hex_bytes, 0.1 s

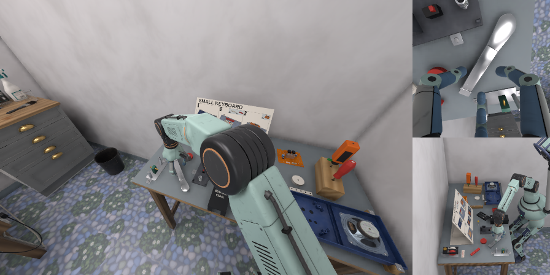R -149 561 422, -1 100 0, -90 -1 -43, 61, tips 0 -39 147, 33 19 147, -34 19 146. Base. Camera 617, 0 66 75, 100 0 0

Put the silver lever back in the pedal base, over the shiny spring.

8077FC886800800800912800800800800800800800800800800800800
